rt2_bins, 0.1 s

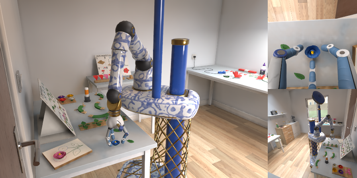R 97 393 24, 0 0 -100, 97 23 0, 58, tips 0 -37 147, 32 18 147, -32 19 147. Base. Camera -292 1222 595, 31 -90 -30, -95 -33 0

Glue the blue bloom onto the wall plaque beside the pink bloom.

0 128 128 127 128 128 128 151 128 128 128 128 128 128 128 128 128 128 128 128
